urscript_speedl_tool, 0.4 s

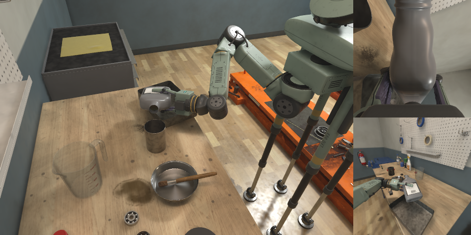R -78 548 770, -90 14 41, 0 -95 32, 56. Camera 674, 0 64 77, 100 0 0

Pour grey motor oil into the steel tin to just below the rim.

speedl(in_tool([-0.003, 0.002, 0.002, -0.14, 0.00, -0.29]), a=5)
rq_move(149)
